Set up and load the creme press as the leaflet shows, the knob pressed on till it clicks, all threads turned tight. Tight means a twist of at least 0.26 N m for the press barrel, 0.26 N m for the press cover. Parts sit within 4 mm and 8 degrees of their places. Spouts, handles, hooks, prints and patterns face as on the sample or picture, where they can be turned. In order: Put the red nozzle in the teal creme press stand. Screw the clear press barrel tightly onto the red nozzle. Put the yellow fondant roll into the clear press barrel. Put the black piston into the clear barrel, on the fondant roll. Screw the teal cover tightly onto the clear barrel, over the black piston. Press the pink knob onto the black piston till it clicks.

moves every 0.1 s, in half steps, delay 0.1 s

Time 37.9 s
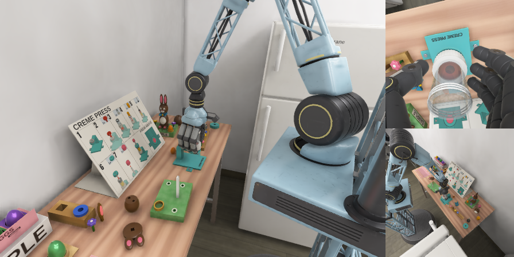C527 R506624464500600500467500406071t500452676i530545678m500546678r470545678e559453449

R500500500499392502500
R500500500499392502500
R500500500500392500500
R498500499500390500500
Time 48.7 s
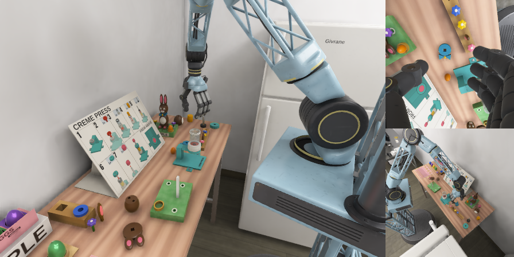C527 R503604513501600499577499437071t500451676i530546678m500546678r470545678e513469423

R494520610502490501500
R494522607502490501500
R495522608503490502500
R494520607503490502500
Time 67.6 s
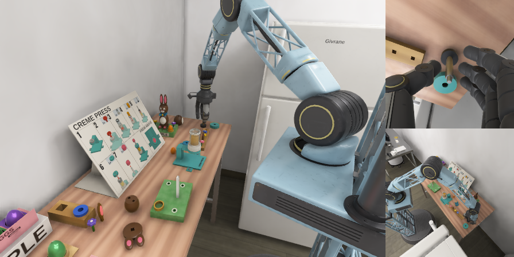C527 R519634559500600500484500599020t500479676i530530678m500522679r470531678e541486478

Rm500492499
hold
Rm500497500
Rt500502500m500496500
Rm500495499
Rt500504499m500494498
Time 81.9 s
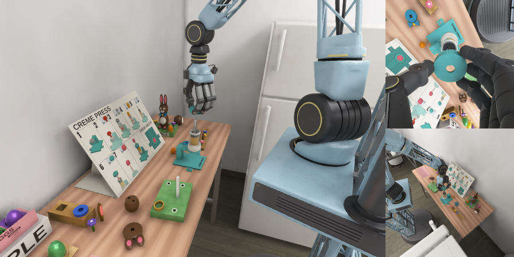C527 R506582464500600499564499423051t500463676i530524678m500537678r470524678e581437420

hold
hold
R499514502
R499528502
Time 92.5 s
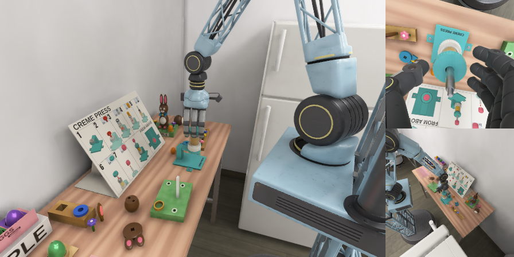C527 R506606464500600500506500400070t500452676i530545678m500546678r470545678e566443433

R500500500500398500500
R500500500500404500500
R500500500500420500500
R500500500500446500500
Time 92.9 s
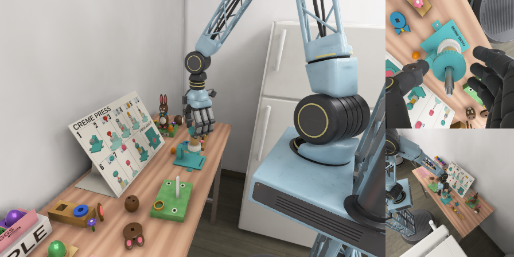C527 R506606464500600500569500428070t500452676i530545678m500546678r470545678e570444438

R500500500499474502500
hold
R500500500500500500500
hold
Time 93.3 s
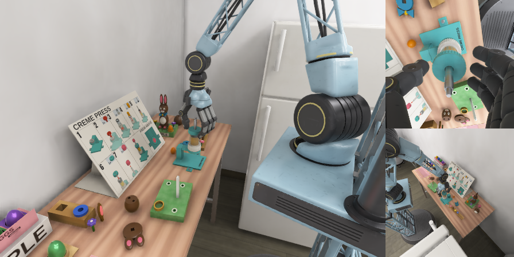C527 R506606464500600500581500441070t500452676i530545678m500546678r470545678e571445439

hold
Rt500503500i500497500m500497500r500497500
Rt500507500i500493500m500493500r500493500
R500500500500502500500t500510500i500490500m500490500r500490500
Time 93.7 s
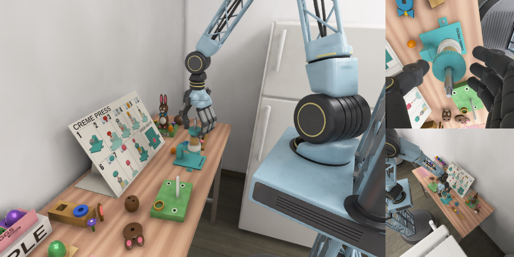C527 R506606464500600500581500441065t500455676i530543678m500543678r470543678e571445439

Rt500512500i500489500m500489500r500489500
Rt500512500i500489500m500488500r500488500
R501500498500504500500t500499500i500488500m500497500r500488500
R501500498500524500500i500488500m500500499r500488500
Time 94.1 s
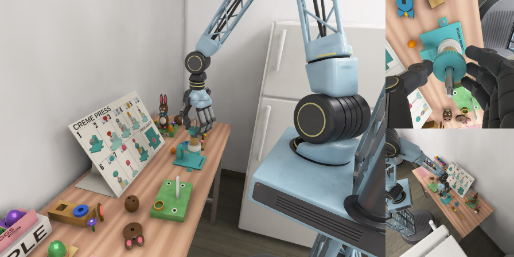C527 R506606464500600500580500440052t500461677i530530678m500536679r470529678e571445439

R501500498500546500500t500508498i500499499m500495498r500498499
R500500500500572500500t500522494i500496497m500489497r500495497
R500500500500592500500t500533489i500492496m500483496r500491495
R501500498500602500500t500535487i500489496m500480495r500488495
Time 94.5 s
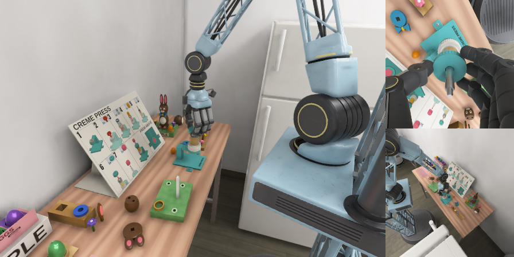C527 R506606464500600500544500410050t500463676i530523676m500537678r470523677e568444436

R502500497500604500500t500533488m500478495r500489497
R502500497500604500500
R501498498500604500500i500492498
R501498498501602498500
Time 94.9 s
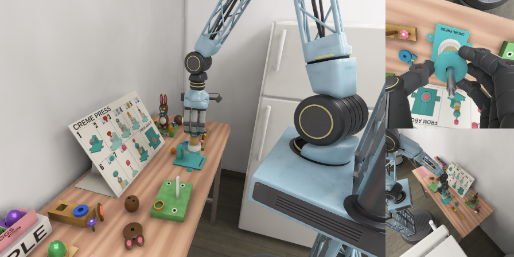C527 R506606465500600500472500404050t500464675i530522676m500537678r470523677e564443431

R500500497501600498500
R500500497500598500500
R500500497500598500500
R498500499501598498500
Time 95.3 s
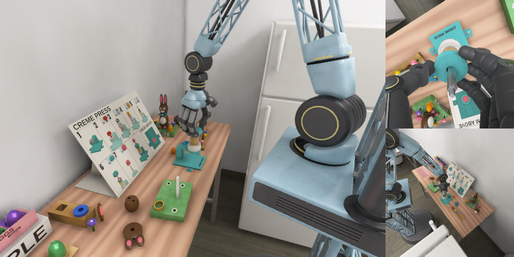C527 R506606464499600500416499445050t500465675i530522676m500538678r470523677e561442426

R498500499501598498500
R498500499500598500500
R500500500500598500500
R499500502501598498500
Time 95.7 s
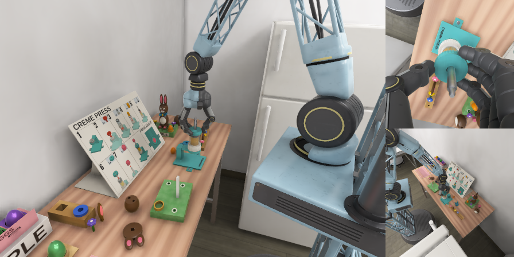C527 R506606464499600500401499512050t500465675i530522676m500538678r470523677e557442422

R499500502500598497500
R499500502498598499500
R499500502500598500500
R500500503501598498500
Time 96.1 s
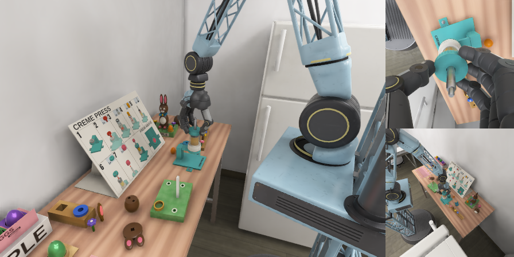C527 R506606464499600500432500573050t500465675i530522676m500538679r470523677e554442418

R500500503500600497500
R500500503498602499500
R502500504500602500500
R502500504500602500500
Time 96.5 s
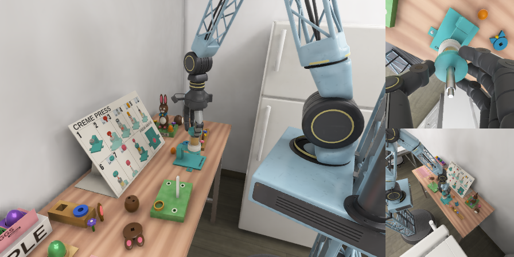C527 R506606464500600500497500600050t500465675i530522676m500537678r470523677e549443413

R502500504500604500500t500531489i500491497m500477494r500489496
R503498502498604499500
R503498502498604499500
R505500504500602500500
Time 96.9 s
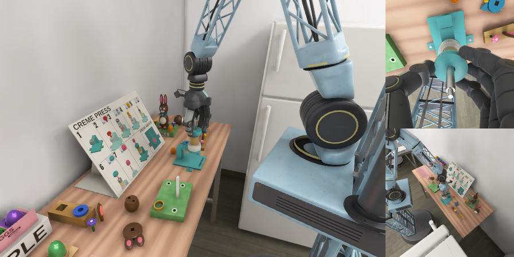C527 R505606464500600500565500576050t500465675i530522676m500537678r470523677e544444408

R505498504500602500500e472510467
R506498502500604500500
R506500502500602500500
R506498502500586500500
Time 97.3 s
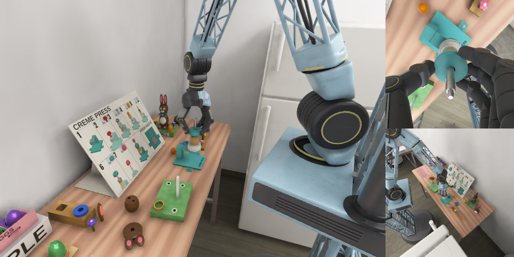C527 R505607464500600500599500513050t500464676i530522676m500537678r470523677e538446401

R504498501500566500500
R506498499500536500500
R506498499500514500500
hold
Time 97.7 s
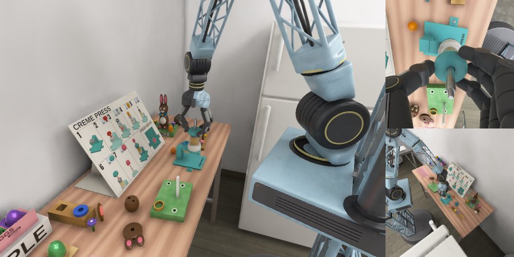C527 R505607464500600500598500481050t500464676i530522676m500537678r470523677e536448398

hold
R500500500500500500500
hold
hold
hold
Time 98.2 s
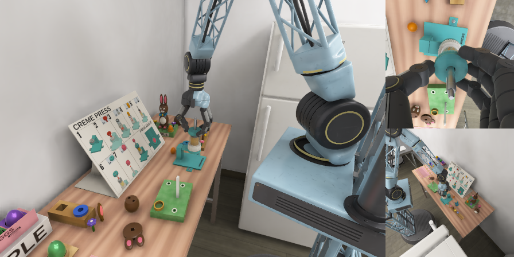C527 R505607464501600500598500481050t500465675i530522676m500537678r470523677e535448398

R504498498t500527492m500480496r500491497
R506498499t500511498i500497499m500491499r500496499
Rt500499500i500501500m500501500r500501500
hold
Ri500501500m500501500r500501500
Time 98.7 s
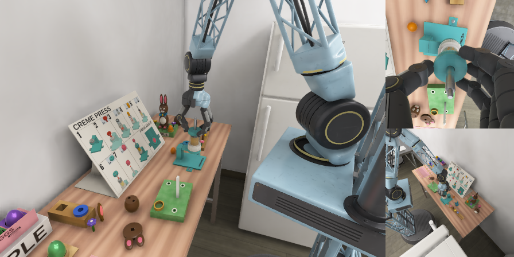C527 R506606464500600500598500481054t500461676i530523676m500538679r470523677e536448398

R503500500500496500500t500501499i500501500m500501500r500502500
R503500500500476500500t500500499i500503500m500503500r500503500
R503500500500452500500t500496500i500509501m500506500r500509501
R503498500498426499500t500491500i500516501m500508500r500515501
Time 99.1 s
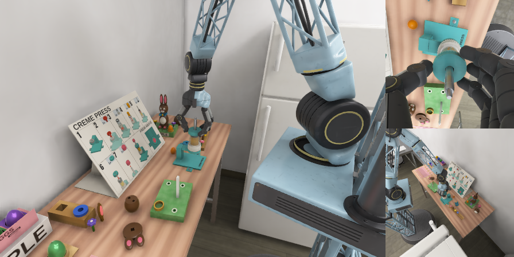C527 R506606464500600500600500497058t500459676i530526676m500541679r470527677e537447399

R501500498498408499500t500488500i500518502m500509500r500518501
R500500500500400500500t500489500m500505500
R499500502499398502500t500497500i500508500
R500498500499398502500t500502500i500503500m500499500
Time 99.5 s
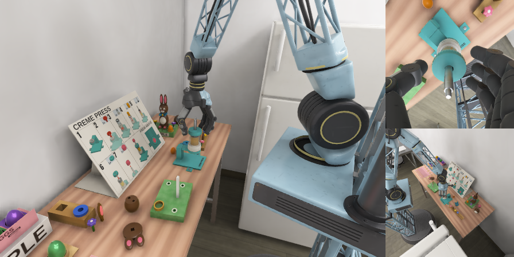C527 R506607464500600500579500561076t500449676i530544678m500548679r470544678e543445406

R500498500500400500500t500504500m500498500
R500500500500416500500m500497499
R500500500500438500500
R500500500500466500500
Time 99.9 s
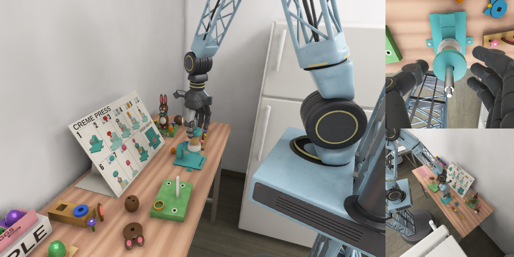C527 R506606464500600500530500595070t500452676i530545678m500546678r470545678e547444410

hold
hold
hold
Rt500502500i500498500m500498500r500498500
Rt500505500i500495500m500495500r500495500
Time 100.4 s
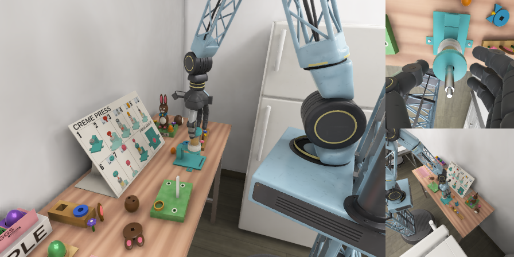C527 R506606464500600500525500597069t500452676i530545678m500545678r470544678e547443411

Rt500508500i500491500m500492500r500491500
Rt500511500i500489500m500490500r500489500
Rt500512500i500488500m500489500r500489500
R500500500500502500500t500512500i500488500m500498500r500489500
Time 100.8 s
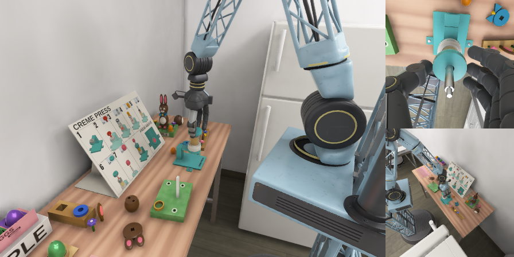C527 R506606464500600500525500597053t500461676i530533678m500537678r470534678e547443411

R500500500500514500500t500499500i500489500m500501500r500488500
R502500501500524500500t500502499i500493500m500499500r500493500
R500502503500532500500t500513496i500497498m500491498r500498498
R500502503500534500500t500526492i500493497m500485497r500494497
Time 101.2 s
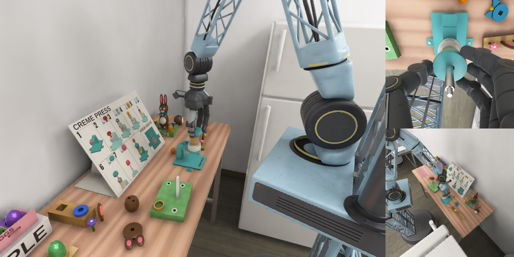C527 R506606464500600500539500592053t500461676i530524678m500538678r470524678e547444410

R499500502500534500500t500535487i500489495m500481495r500490495
R500500503500534500500t500533488m500481496r500491497
R502500504500534500500t500533489i500487496m500479496
R502498504500534500500m500479495
